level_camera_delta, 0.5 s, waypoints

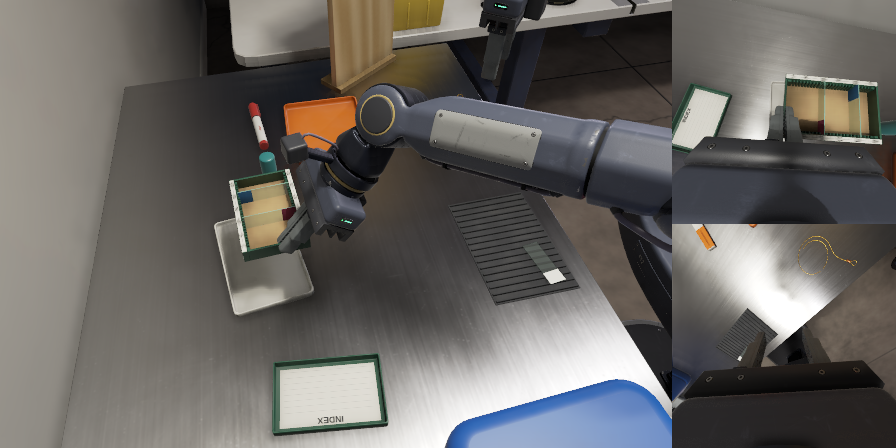R 221 414 670, -2 100 0, 49 0 87, 52. L -87 519 419, -61 78 -15, -26 -2 97, 2. Camera 627, -3 76 65, 100 4 0

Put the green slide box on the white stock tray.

R499500500501499500508 L480558495500493499498
